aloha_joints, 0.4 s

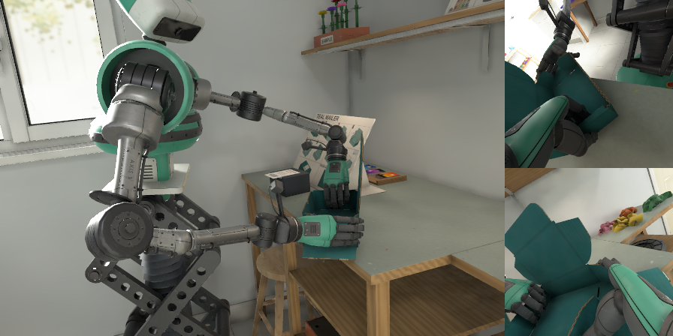R joints -14 37 -26 111 122 12 -20, 437 -109 44, 48 81 -33, 87 -50 3, 96, tips 14 -36 107, 21 129 108, 4 129 110, -13 127 107, -30 123 86. L joints 76 26 -95 64 111 -67 -86, 504 85 23, 6 13 -99, 42 90 14, 4, tips 17 -37 123, 22 -56 124, 4 -56 123, -13 -55 122, -28 -56 109. Torso joints 287. Base. Camera 180 -1002 422, 7 97 -23, 99 -9 -9
[1.334, 0.460, -1.655, 1.119, 1.938, -1.161, -1.501, 0.04, 0.017, -0.037, 0.123, 0.022, -0.056, 0.124, 0.004, -0.056, 0.123, -0.013, -0.055, 0.122, -0.028, -0.056, 0.109, -0.238, 0.638, -0.449, 1.940, 2.123, 0.212, -0.348, 1.00, 0.014, -0.036, 0.107, 0.021, 0.129, 0.108, 0.004, 0.129, 0.110, -0.013, 0.127, 0.107, -0.030, 0.123, 0.086, 0.287, 0.000, 0.000, 0.000]

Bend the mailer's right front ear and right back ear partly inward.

[1.337, 0.456, -1.663, 1.125, 1.940, -1.154, -1.491, 0.06, 0.017, -0.037, 0.123, 0.023, -0.057, 0.124, 0.003, -0.057, 0.123, -0.013, -0.057, 0.121, -0.028, -0.058, 0.109, -0.174, 0.689, -0.477, 1.908, 2.164, 0.116, -0.329, 1.00, 0.016, -0.031, 0.111, 0.021, 0.126, 0.110, 0.004, 0.127, 0.111, -0.013, 0.125, 0.110, -0.030, 0.121, 0.089, 0.287, 0.000, 0.000, -0.001]
